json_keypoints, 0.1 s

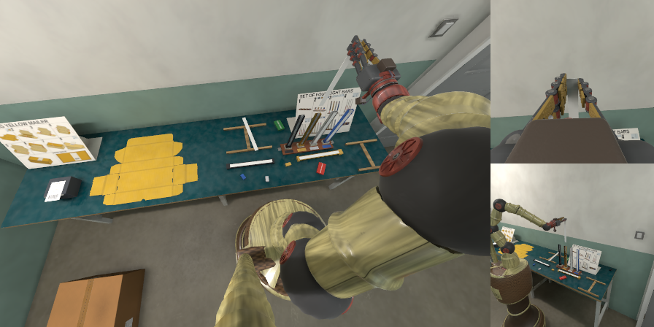R 571 -292 1399, 100 -3 7, -3 -100 -1, 23. Base. Head -9 64. Camera 33 180 1727, 43 -7 -90, -15 -99 0
{"arm": {"points": [450.9, -288.9, 1390.7, 571.1, -270.6, 1399.4, 570.0, -313.9, 1398.8]}, "base": [0.0, 0.0, 0.000], "head": [-0.151, 1.121]}

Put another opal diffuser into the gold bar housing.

{"arm": {"points": [440.6, -294.3, 1366.5, 560.6, -278.2, 1373.0, 560.2, -312.7, 1372.9]}}
